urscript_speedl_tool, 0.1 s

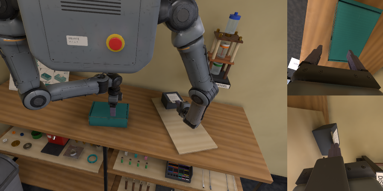R 309 742 1018, -26 19 95, -5 -98 18, 0. L -101 700 849, 0 100 9, -3 -9 100, 80. Base. Camera 836, 6 57 82, 99 -10 0

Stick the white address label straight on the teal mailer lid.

speedl(in_tool([0.000, 0.048, -0.011, 0.00, 0.00, 0.00]), a=5) # right
rq_move(255) # right
speedl(in_tool([0.000, 0.000, 0.000, 0.00, 0.00, 0.00]), a=5) # left
rq_move(38) # left
set_base([0.000, 0.000, 0.00])
